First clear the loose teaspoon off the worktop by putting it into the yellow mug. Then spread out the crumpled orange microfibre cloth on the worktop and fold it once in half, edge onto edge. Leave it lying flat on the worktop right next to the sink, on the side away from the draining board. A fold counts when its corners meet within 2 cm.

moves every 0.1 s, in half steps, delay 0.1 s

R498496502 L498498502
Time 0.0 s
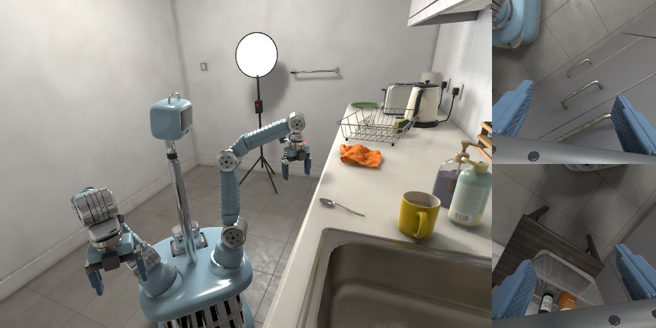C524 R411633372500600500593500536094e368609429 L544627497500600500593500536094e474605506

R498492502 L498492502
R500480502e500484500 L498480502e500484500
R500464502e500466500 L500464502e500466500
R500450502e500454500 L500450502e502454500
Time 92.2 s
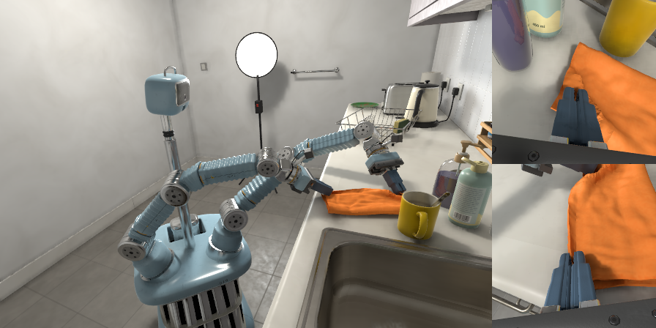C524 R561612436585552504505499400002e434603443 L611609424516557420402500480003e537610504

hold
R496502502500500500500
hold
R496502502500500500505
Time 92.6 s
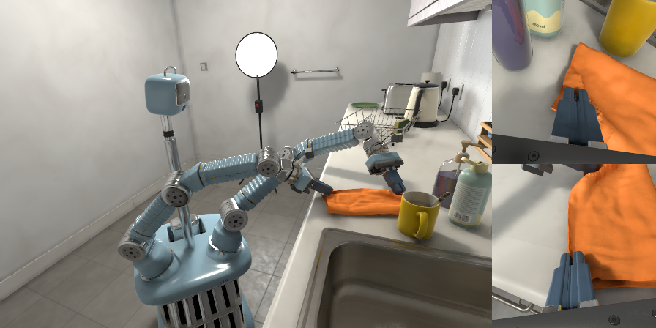C524 R561612436585552505506500400002e434603442 L611609424516557420402500480003e537610504

R498502502
hold
hold
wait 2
R498492498500502500500 L498494500
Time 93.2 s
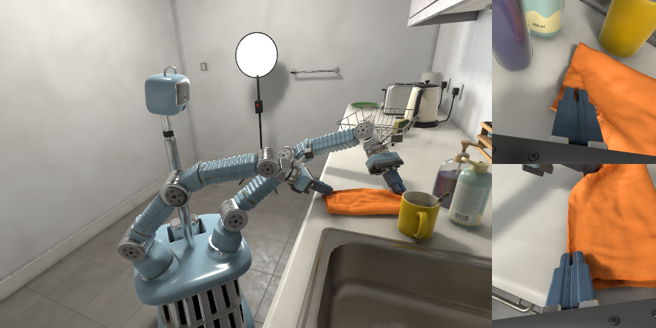C524 R561612436585552505506500400002e434603442 L611609424516557420402500480003e537610504

R496482492500504498500 L498492498
R497464480500506494500 L498488496
R495448470500506488500 L498482494
R496442456501506484500 L498478490
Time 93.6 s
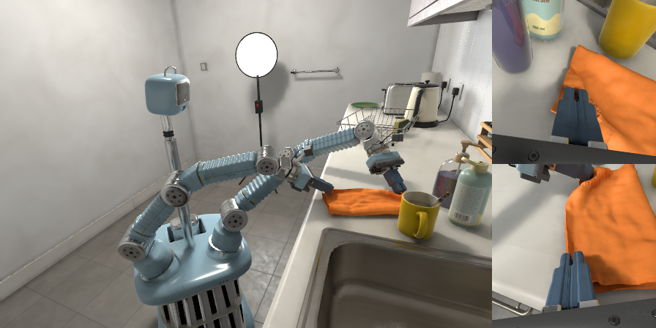C524 R561606432587549502503500400002e434603442 L611608423516557420402500480003e538611501

R494444448501504482500 L497478486498500498500
R494454442501502482500 L497482486496500498500
R496466444499502484500 L496484488
R495488462498500494500 L496492494
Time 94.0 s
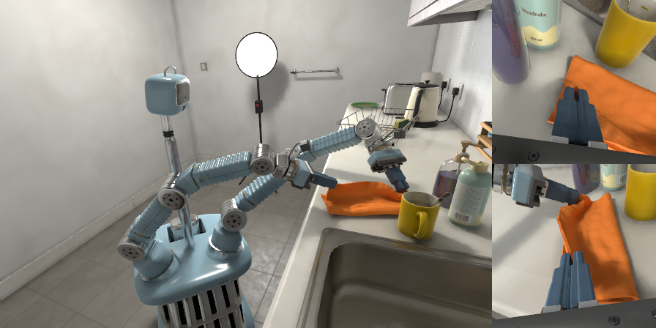C524 R560597421592539500500500400002e433603437 L611605420516556419402500480003e538611498

R492512492500500506500 L496500502
R491530518499500514500 L496508510502500500500
R491536534499500516500 L498510512
R492534540499500514500 L498512512504500500500
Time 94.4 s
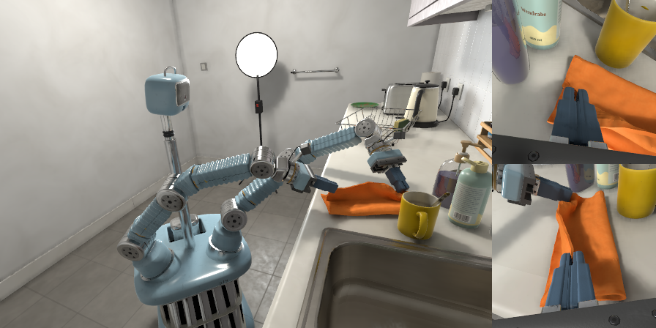C524 R559602422589545501501500400002e433603437 L611606421516556419402500480003e538611500

R492530542 L498510512502500500500
R492524540500500506500 L498506512
R491518538 L498506512
R493514530500500504500 L498504508
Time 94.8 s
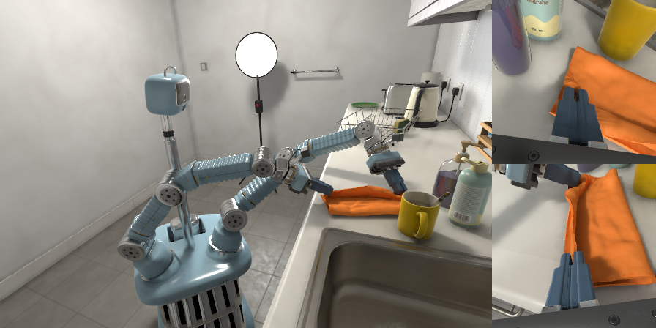C524 R559608430587549501501500400002e431600441 L611609423516557420402500480003e537610502

R495508520 L498502506
R496504510
hold
R496496502
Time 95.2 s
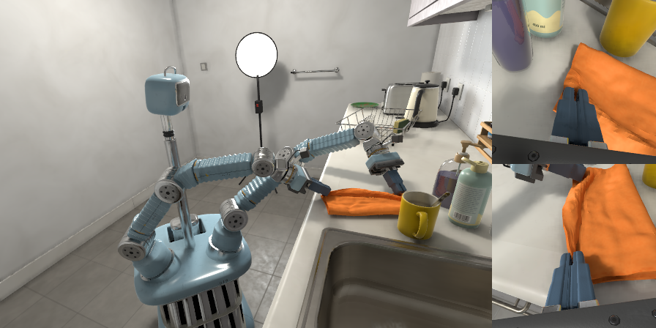C524 R558609432587550500501500400002e430599443 L611609423516557420402500480003e537610503

hold
hold
R498496500500500500522 L498496502500500500521
hold
hold
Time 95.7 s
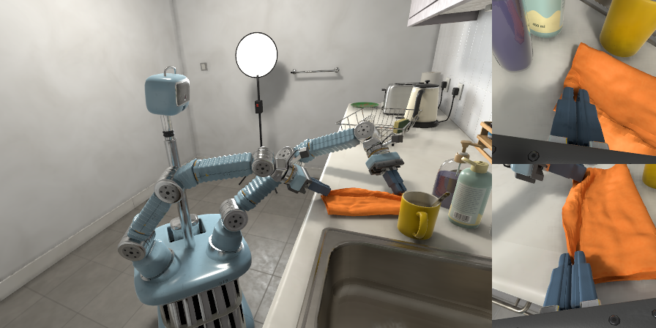C524 R558609432587550501501500400019e430599443 L611610424516557420402500480019e537610503

hold
R498496504 L498496502
R498496506 L502496504500496500500
R498498510 L508496506500494500500
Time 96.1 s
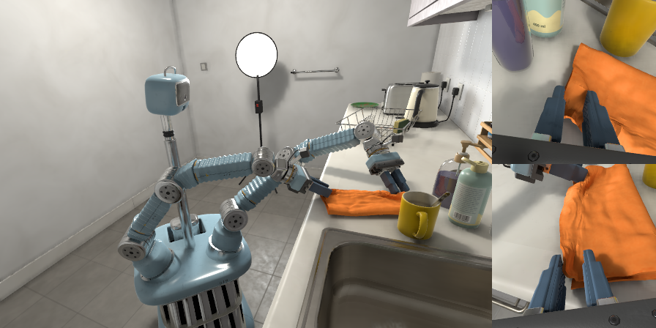C524 R558609432587550501501500400024e430599443 L611610424516557420402500480024e537610503

R497498514 L512494506500492500500
R499496520e503500520 L518496507500490500500
R497496524e503498524 L520496509500486498500
R493494528e497494526 L518490513500484498500
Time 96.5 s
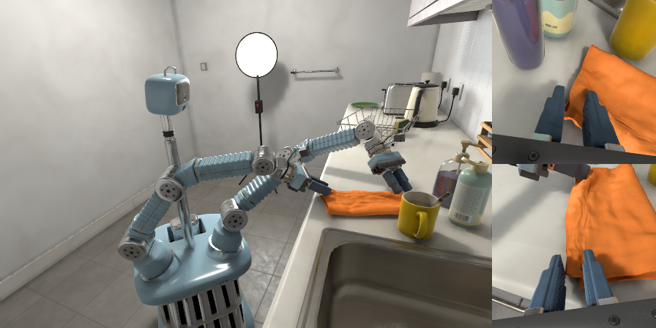C524 R559609436587550501501500400024e430599446 L615610425522557421404500473024e537610503

R483488527e489490526 L511480516500482500500
R467478523e473478527 L505468520500480500500
R445470512e453468522 L499458524500476500500
R430466499 L491452526500476500500
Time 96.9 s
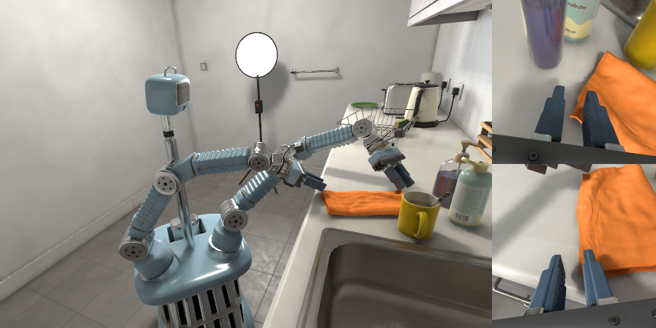C524 R553606440587550501501500400024e424594451 L617605429533557425408500460024e533606504

R422470489 L485456523502478500500
R430478487 L485464521502482500500
R442486490 L487474516502488500500
R464494495 L492486510
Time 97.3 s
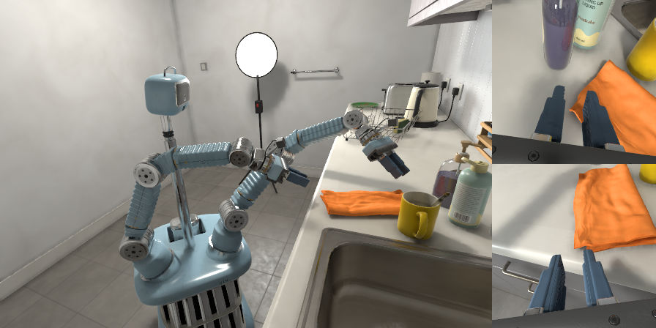C524 R539602438587550501501500400024e410587450 L615598433542558430414500449024e527601504

R482496497 L496492506
hold
hold
hold
R507500486500496500476 L482498503500506500500
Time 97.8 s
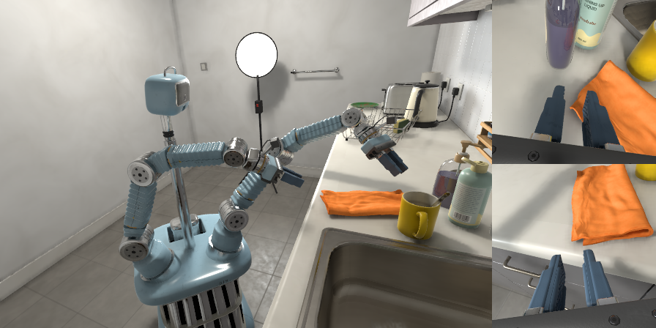C524 R537602438587550501501500400024e408586450 L615597433542559431414500448024e526600504

R515502467500488502500 L462498506502514500500e485492521
R530508439500480504500 L429500513504528500500e471484535
R541510424500472504500 L401502518504540502500e458480542
R537512429500474502500 L381508515504546502500e460486554
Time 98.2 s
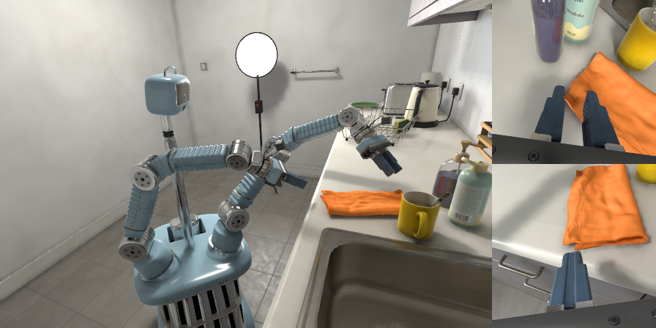C524 R542603429585552508510500401000e418592440 L606598435533560427409501459024e520597510

R524506449500482500500 L374512509506544502500e479508569
R511498478500490500500 L370516505506542502500e497526580
R502498492 L368518501508538502500e511538578
L372520495508534502500e521546567
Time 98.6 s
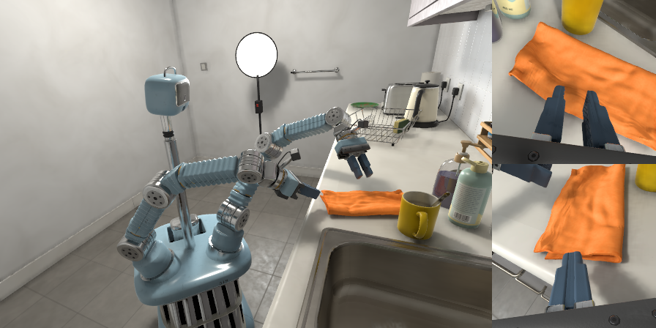C524 R547605420583553518522500402000e426599433 L582601436510563423401500487024e517600525

L380520491508532500500e530550551
L406516492506524500500e533546531
L436510495504516502500e529534517
L466504499502510502500e520522507
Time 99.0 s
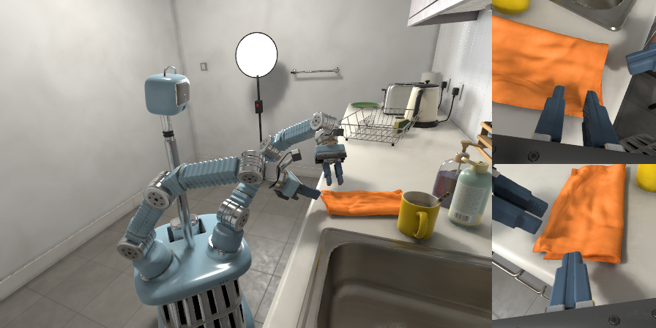C524 R547605420583553519522500402000e426599433 L563605435498566425400501504024e521607532

hold
hold
L498496502500500500500
hold
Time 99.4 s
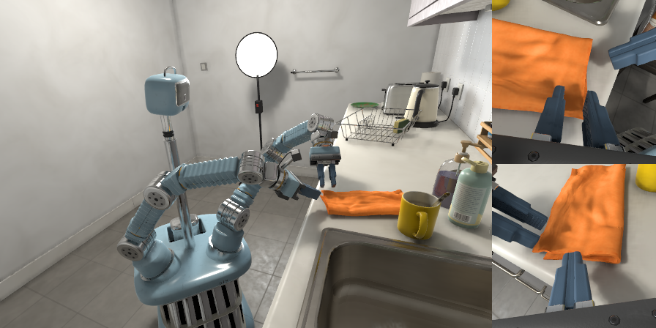C524 R547605420583553518522500402000e426599433 L559606434494567426400500508024e524609533

R498496502 L498498500
L496504500e508510504
L494514498e516520507
L494522498e520526511
L496524498
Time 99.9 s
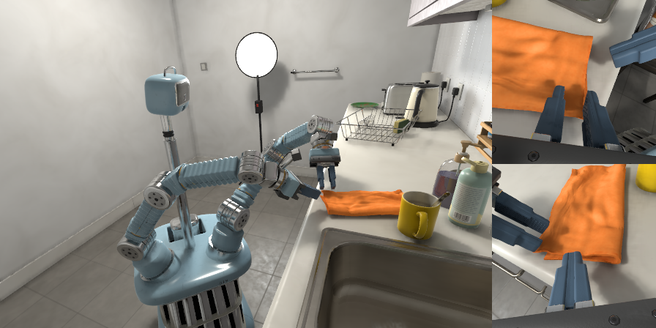C524 R547605420583553518522500402000e426599433 L558609434494567426400500508024e526613534

L498520500
L498512502500500500495
L500504502
L502500500
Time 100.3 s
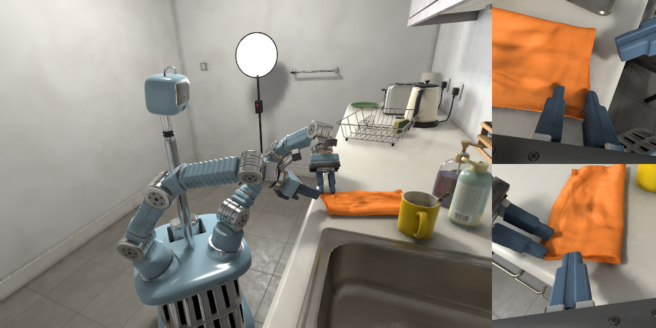C524 R547605420583553518522500402000e426599433 L558612434494567426400500508024e526614536

L504500500
L504500500
L502500500500500500495
L500496500500500500495
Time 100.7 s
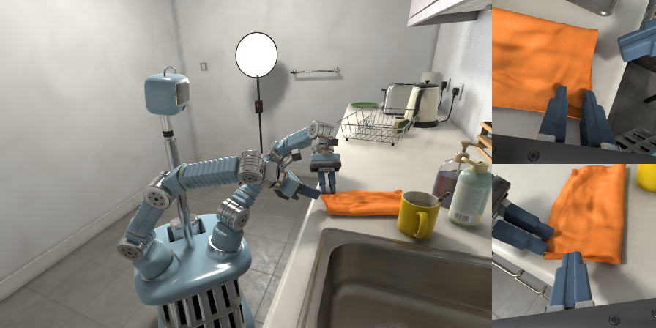C524 R547605420583553518522500402000e426599433 L559612434494566425400500508017e527614535

L498488498502500500495
L496476496502500498495
L494460494
L494456496500500500497
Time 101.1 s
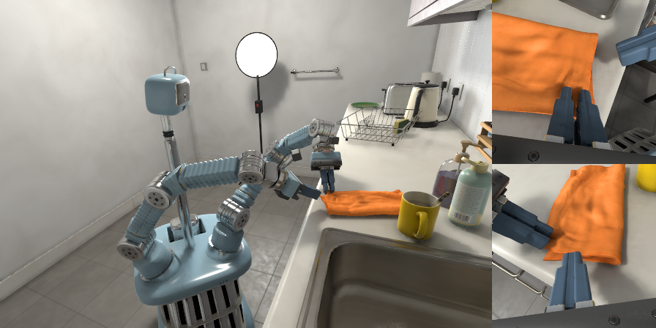C524 R547605420583553518522500402000e426599433 L559608433494567426400500508009e526612533

L496462496
L498476498500500500497
L496486498
hold
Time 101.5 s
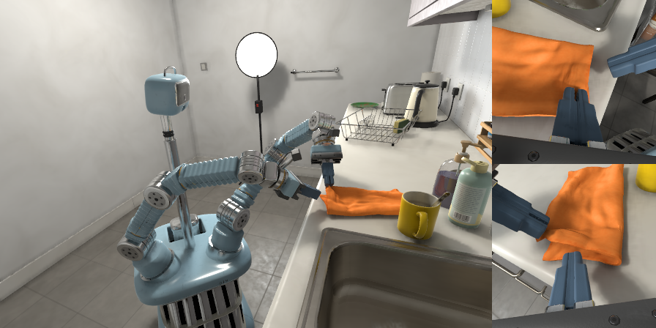C524 R547605420583553518522500402000e426599433 L559604432494567426400500508003e526610530

hold
hold
R500500500500504500500 L498490498498498500505
R506506500500506500500 L496482496
R512512500500510500500 L494470490500500500500
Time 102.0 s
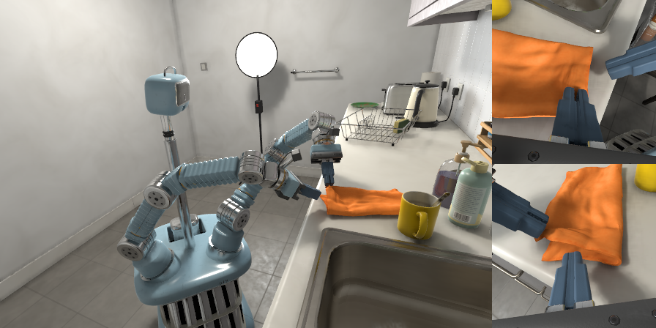C524 R547606420583553517520500402000e426599434 L559602432494566425400500508003e526609529

R516516501500514500500 L493462486
R514514501500512498500 L495466486
R510508502500508498500 L494474490
R502504500500506500500 L496486496
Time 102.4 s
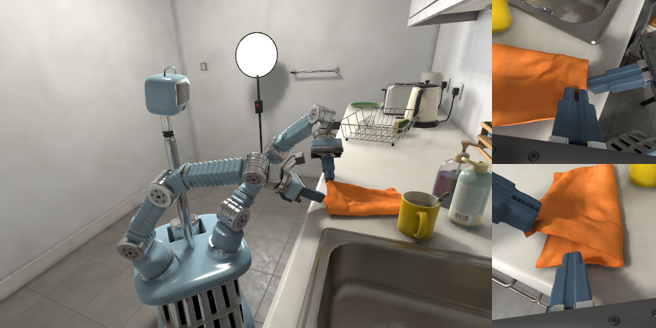C524 R550609420584553511513500401000e427599436 L558597429494567426400500508003e525606525

hold
R498496502
hold
hold
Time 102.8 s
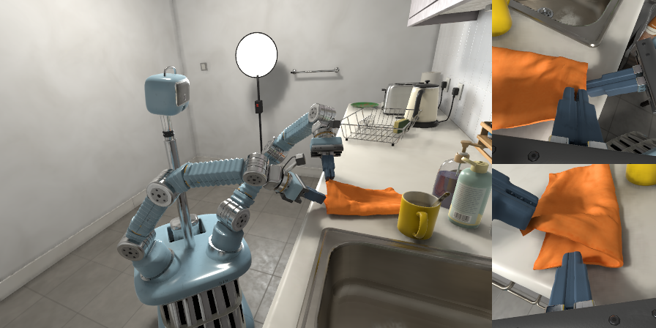C524 R551609420584553509511500401000e427599437 L558596429494567426400500508003e525605524

R502496500
R510498498
R518502497
R522506497
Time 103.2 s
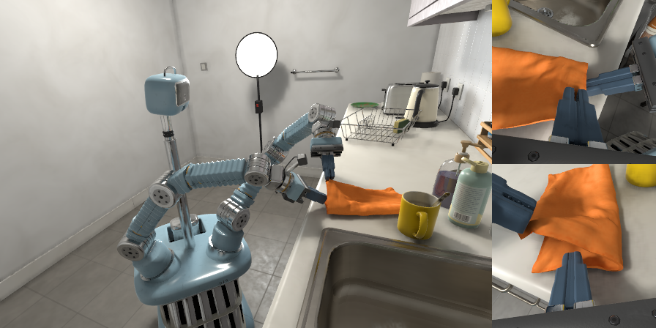C524 R553609420584553509511500401000e428600436 L558596429494567426400500508003e525605524

R516510499
R508510500
R500504500 L496504500
L496516500
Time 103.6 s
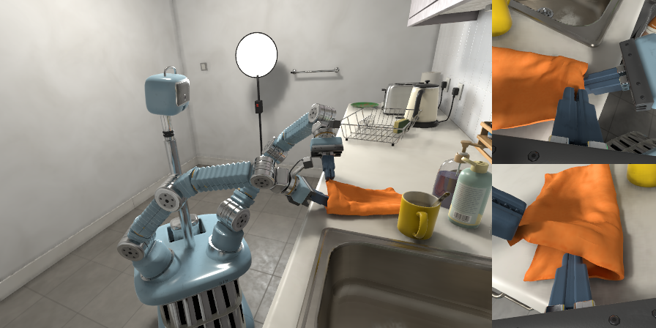C524 R556612419584553509511500401000e432603436 L558596429494567426400500508003e525605524

L496536500
L496550500
L498554502
L498548502
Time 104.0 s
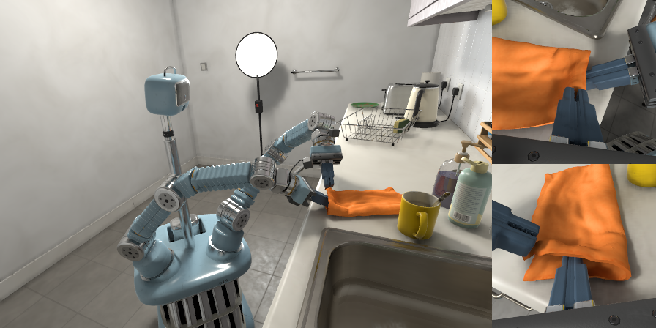C524 R556612419584553509511500401000e432603436 L558606428494567426400500508003e526609529

L498534504
L496520504
Le506510506
L498500502
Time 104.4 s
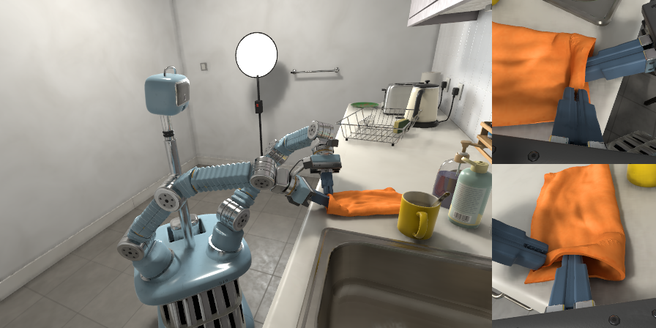C524 R556612419584553509511500401000e432603436 L558611429494567426400500508003e526612532

hold
hold
R494494502
R488488502498498500500 L498500500
R474478505500492498500 L498502500
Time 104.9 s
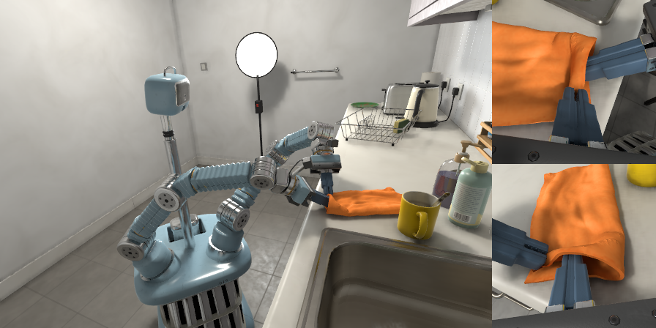C524 R555611419584553510511500401000e432602436 L558611429494567426400500508003e527612532

R466468507500488496500
R482460507502484490500
R510458508503482484500
R534480503505486482500
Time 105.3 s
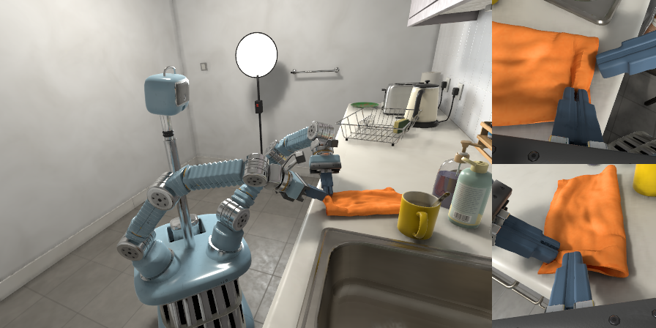C524 R552605421586548519521500402000e429602432 L558611429494566425400500508003e527612532

R540504500505492484500
R530528495502498494500
R514536491498502504500
R501526476498510508500
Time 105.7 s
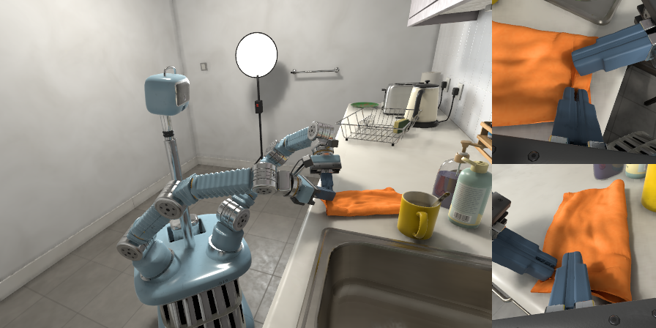C524 R559609420587543522524500403000e434607430 L558611429494566425400500508003e527612532

R495514462498514506500
R492502452498518504500
R492500450500518502500
R492496450500518502500
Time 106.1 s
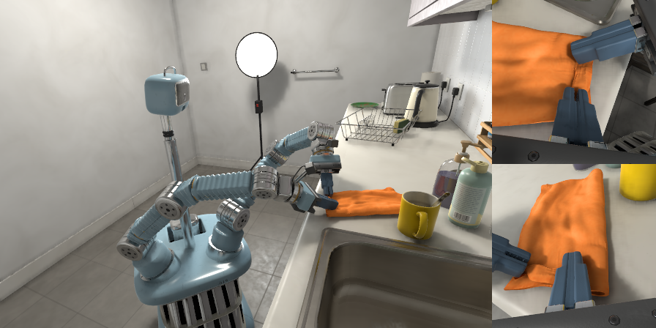C524 R558611412588546513515500401000e434607430 L558611429494566425400500508003e527612532

R490496450500516502500
R484488457500514500500
R475476473500510498500
R460464502498506500500
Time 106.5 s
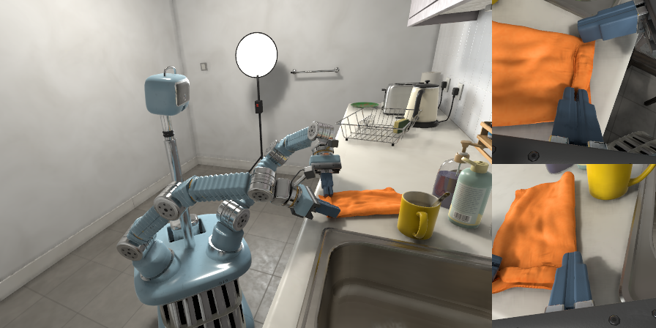C524 R555609402588546504504500400000e432606429 L558611429494566425400500508003e527612532

R447462530498500504500
R436468554500498508500
R436482560500496510500
R448488554500496510500
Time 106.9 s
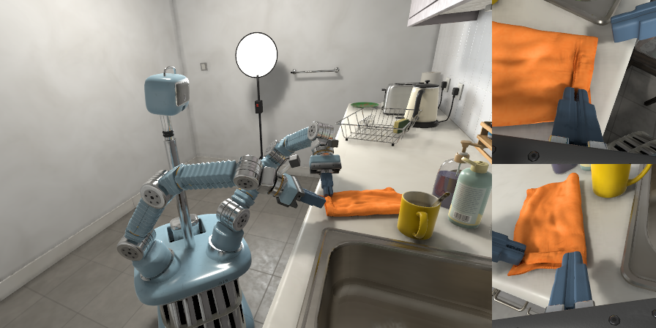C524 R544604411587550504504500400000e420595435 L558611429494566425400500508003e527612532

R465494537
R483496519500498504500
hold
hold
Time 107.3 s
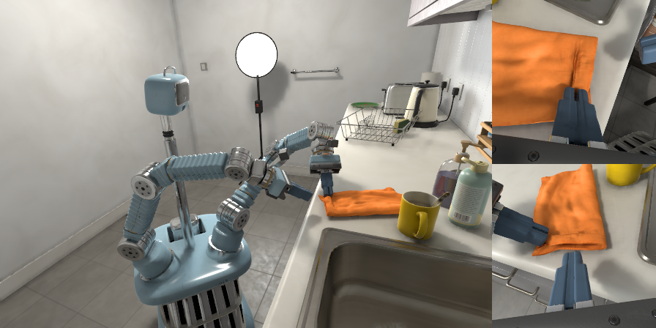C524 R540603416585553505506500400000e416592437 L558611429494566425400500508003e527612532

R498498500
hold
L498500500500500500510
L498498500500500500504
L496496502502500500503
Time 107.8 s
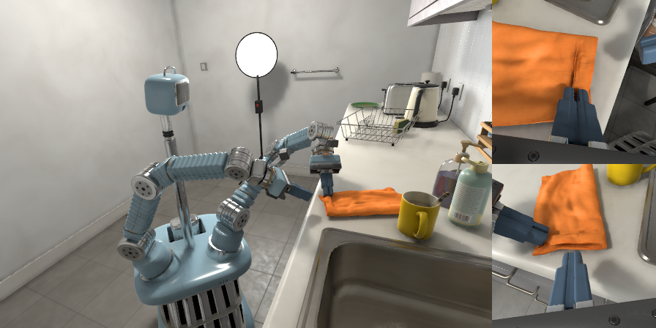C524 R540603416585553505506500400000e416592437 L558611429494566425400500508013e527612532

L492494502
L488494502500500500510
L488496502
L490496504
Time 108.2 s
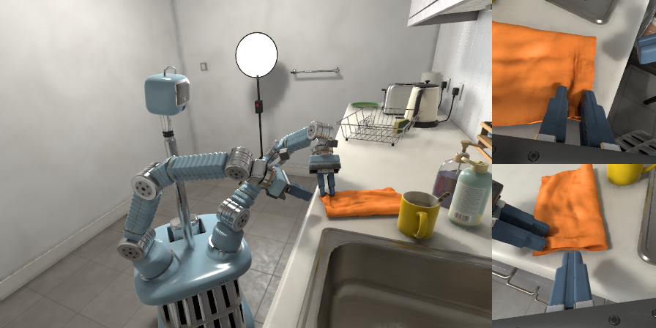C524 R540603416585553505506500400000e416592437 L556611429494567426400500508020e526612533

L494494502
L496488502
L498482504
L508474506500498498503
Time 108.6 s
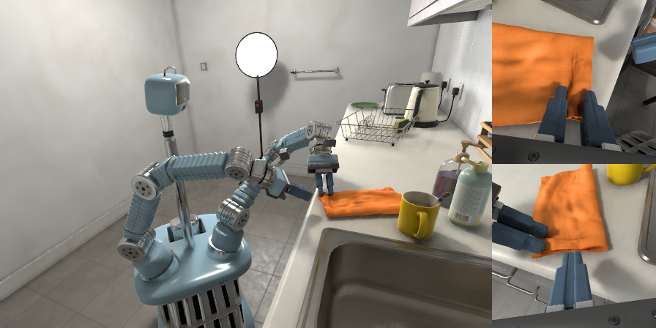C524 R540603416585553505506500400000e416592437 L556610429494567426400500508020e526611533

L524464509498498498500
R500498502500502500540 L552462510496494500500
R508500506500504502540 L582468509494492500500
R518502513500506502540 L606476508492488500500
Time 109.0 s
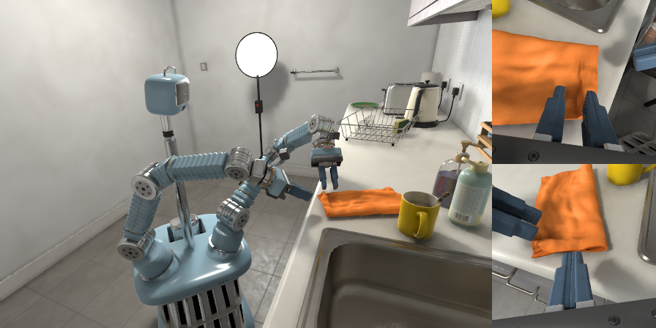C524 R540603416585553504505500400013e417592438 L563604431496565425400500505023e527610528

R527506517500510504540 L616484507492488500500e536508449
R529508517500512504537 L620492505492486500500e542516446
R523506515500510504500 L616502503492486500500e544522444
R512502508 L610508500492486498500e542526442
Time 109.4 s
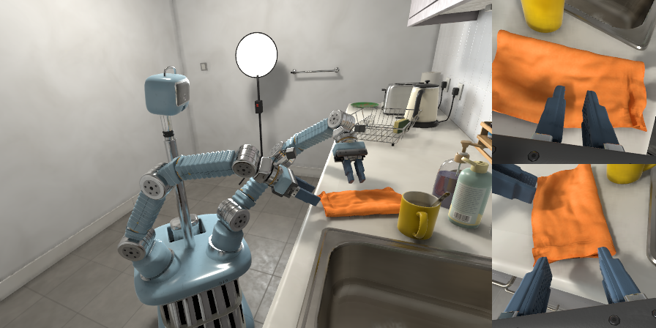C524 R546605419583555499499500400071e423595442 L587602432502561421400499497023e535612517

R504498504500502500500 L600512500492488498500e540528442
L582512497494490498500
L558510498496492498500
L532504499
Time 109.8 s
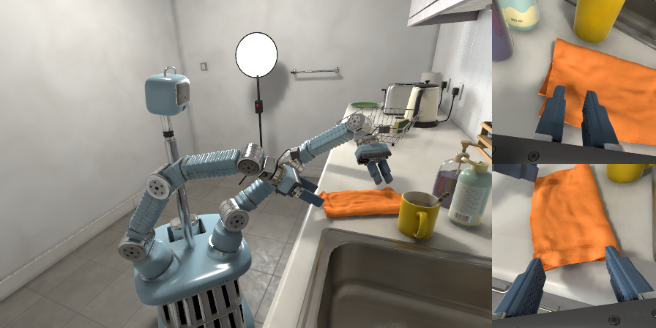C524 R547605419583556498497500400072e424595442 L604605432507558419400500491023e540616508

hold
hold
hold
R506500500
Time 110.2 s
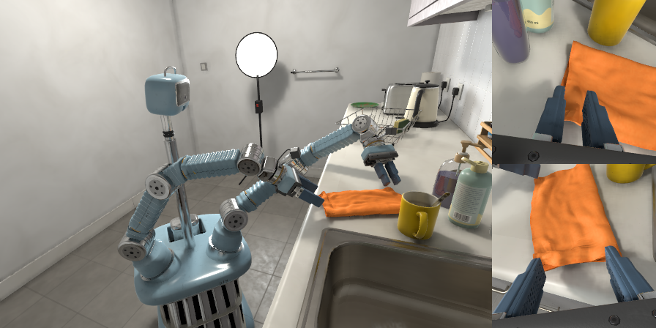C524 R547605419583556498497500400072e424595442 L608606431509557419401500489023e542617505

R516502501
R528510499 L496500500
R534516497 L496506500
R528522499 L494516502
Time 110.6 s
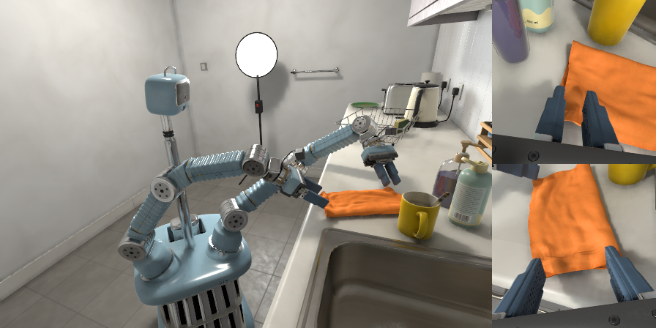C524 R552608419583556498497500400072e430600441 L608606431509557419401500489023e542617506

R516524501 L494524502
R504516500 L494524502
L496518502500500500495
L494510502
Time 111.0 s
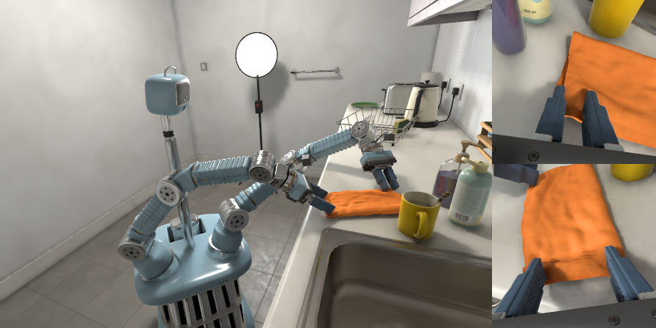C524 R555611419583556498497500400072e432601441 L607611431509557419401500489023e542618512

hold
L494498500500500500495
L494498500
L494498500500500500496
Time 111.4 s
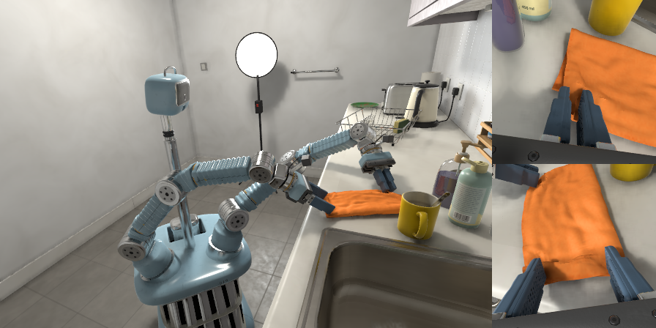C524 R555611419583556498497500400072e432601441 L607612431509557418401500489013e541618513

hold
L498492500500500500497
L498486498
L498478490500500500497
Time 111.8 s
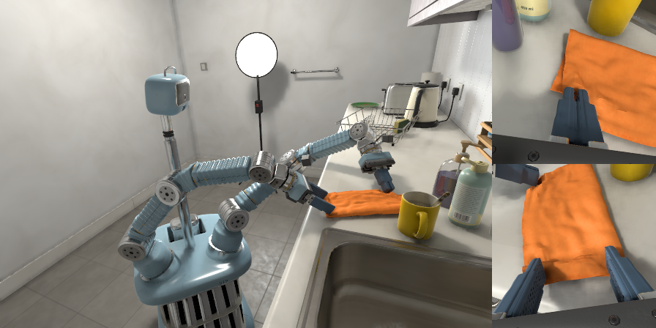C524 R555611418583556498497500400072e432601441 L607611431509557418401500489004e541618513

L501474480
L505480472
L507488468
L507494472
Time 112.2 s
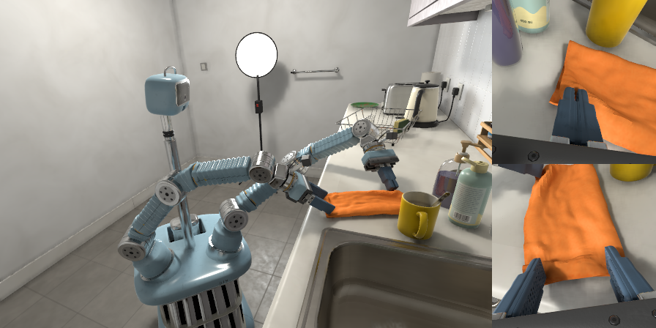C524 R555611418583556498497500400072e432601441 L608608426509557418401500489003e542617504

L505496480500500500505
hold
L498496498
hold
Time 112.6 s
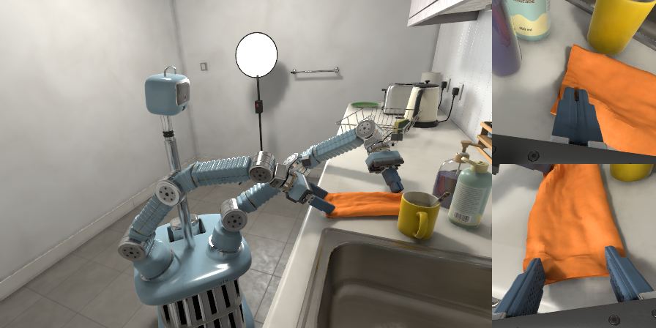C524 R555611418583556498497500400072e432601441 L609608423509557418401500489003e543617500

R498500502
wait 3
L498502498500500498490
L500506494
L500512492500500500500
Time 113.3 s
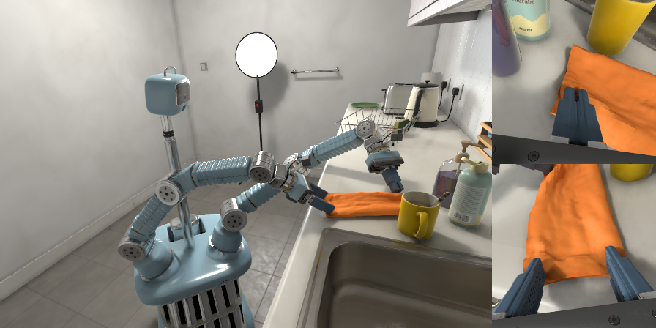C524 R555611418583555498497500400072e432601441 L609608423509557418401500489003e543618501

L498514494500500500510
L498508498500500500505
L498500500500500500506
L502494500
